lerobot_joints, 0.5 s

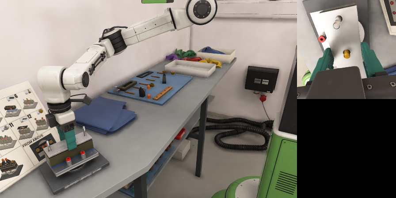R joints -24 72 -96 88 72 -84 43, 594 518 961, 0 0 -100, 95 -32 0, 56. Torso joints 550. Base. Camera 36 898 1397, 47 -77 -42, -86 -51 -3
{"j1.pos": -24.3, "j2.pos": 71.9, "j3.pos": -95.7, "j4.pos": 87.9, "j5.pos": 72.0, "j6.pos": -83.8, "j7.pos": 42.9, "grip.pos": 59, "t1.pos": 549.9, "forward.pos": 0.0, "left.pos": 0.0, "turn_left.pos": 0.0}

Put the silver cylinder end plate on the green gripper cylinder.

{"j1.pos": -24.4, "j2.pos": 71.7, "j3.pos": -95.8, "j4.pos": 87.7, "j5.pos": 71.8, "j6.pos": -83.7, "j7.pos": 42.8, "grip.pos": 75, "t1.pos": 550.0, "forward.pos": 0.1, "left.pos": -0.1, "turn_left.pos": 0.0}
